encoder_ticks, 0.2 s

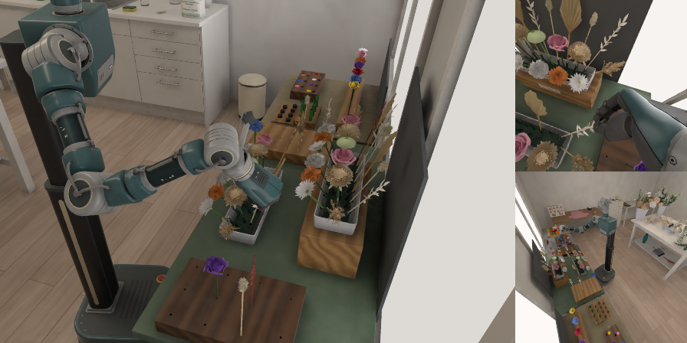R joints 28 42 1 91 55 -89 32, 572 -330 287, -8 49 -87, 93 -28 -24, 0, tips 16 40 124, 23 52 125, 7 49 126, -10 41 58, -21 39 55. Torso joints 887. Base. Camera 560 -1067 893, 0 81 -59, 100 2 3
2367,2526,2055,3086,2671,1040,2408,0,16,40,124,23,52,125,7,49,126,-10,41,58,-21,39,55,887,0,0,2048

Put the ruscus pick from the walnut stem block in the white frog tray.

2365,2526,2055,3086,2671,1041,2408,0,15,47,122,23,49,124,6,44,123,-10,41,58,-20,39,55,887,0,0,2048
